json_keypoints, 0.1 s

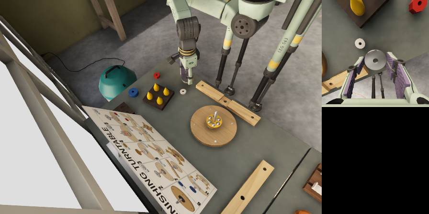R 512 -84 49, 0 -1 -100, -46 -89 1, 56. Base. Camera 914 292 661, -27 -47 -84, -73 67 -14
{"arm": {"points": [511.7, -82.9, 169.2, 529.4, -50.1, 48.9, 494.3, -117.9, 49.5]}, "base": [0.0, 0.0, 0.000]}

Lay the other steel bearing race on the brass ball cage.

{"arm": {"points": [527.9, -46.3, 202.2, 543.6, -16.8, 81.9, 512.1, -77.9, 82.4]}, "base": [-0.1, 0.0, 0.000]}
